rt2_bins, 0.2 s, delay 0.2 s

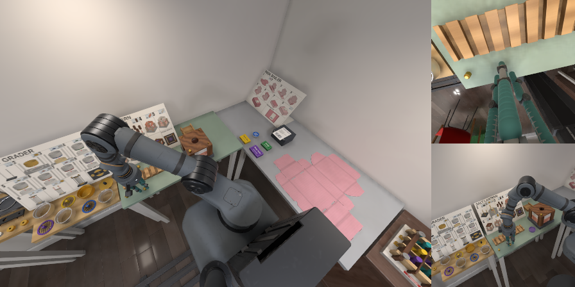R 458 336 33, 0 0 -100, 48 -88 0, 30. Base. Camera 2 130 839, 50 -31 -81, -52 -85 0

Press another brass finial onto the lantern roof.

0 128 128 124 128 128 128 196 128 128 128
